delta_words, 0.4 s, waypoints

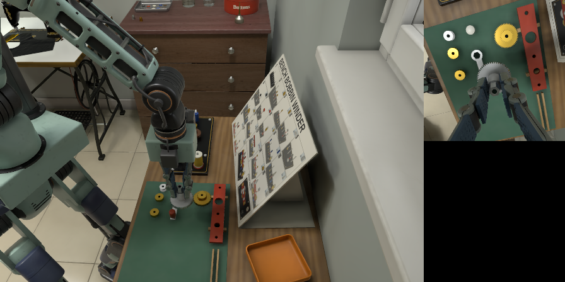R -99 594 491, 0 100 1, 100 0 -7, 19. Base. Camera 1512, -3 67 74, 100 4 0

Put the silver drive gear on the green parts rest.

R left 2 down 58 near 55 tipaway 0 close 19 B499500500
